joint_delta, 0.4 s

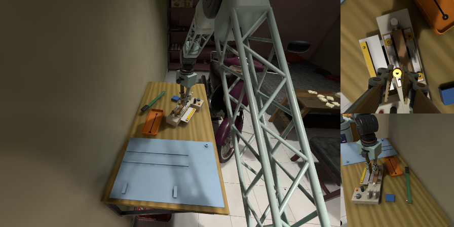R joints -12 47 87 1 47 -120, 882 184 130, -2 1 -100, 75 66 -1, 19. Torso joints 145. Camera 63 217 760, 73 6 -68, 9 -100 0

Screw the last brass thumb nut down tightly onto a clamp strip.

R514525468495498212481
